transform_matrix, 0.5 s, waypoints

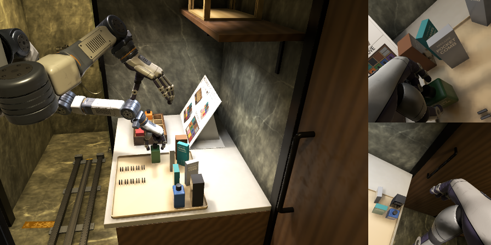R 587 91 447, 0 0 -100, 100 0 0, 96, tips 15 -12 123, 21 106 124, 4 106 125, -13 107 122, -28 104 102. L 539 367 76, -3 -1 -100, -97 -25 3, 32, tips 15 -14 124, 15 -79 126, 7 -43 74, -10 -40 66, -21 -40 59. Base. Camera 743 -685 772, -6 88 -47, 100 8 1
right matrix: 0.000 1.000 0.000 0.587 1.000 0.000 0.000 0.091 0.000 0.000 -1.000 0.447; gripper: 0.096; thumb: 0.015 -0.012 0.123; index: 0.021 0.106 0.124; middle: 0.004 0.106 0.125; ring: -0.013 0.107 0.122; little: -0.028 0.104 0.102
left matrix: 0.255 -0.967 -0.029 0.539 -0.967 -0.255 -0.006 0.367 -0.002 0.029 -1.000 0.076; gripper: 0.032; thumb: 0.015 -0.014 0.124; index: 0.015 -0.079 0.126; middle: 0.007 -0.043 0.074; ring: -0.010 -0.040 0.066; little: -0.021 -0.040 0.059
base: 0.000 0.000 0.000

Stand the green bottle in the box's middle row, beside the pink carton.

left matrix: 0.255 -0.966 -0.029 0.538 -0.967 -0.255 -0.006 0.367 -0.002 0.029 -1.000 0.077; gripper: 0.009; thumb: 0.016 -0.030 0.122; index: 0.016 -0.061 0.123; middle: 0.007 -0.043 0.072; ring: -0.010 -0.040 0.064; little: -0.021 -0.040 0.057
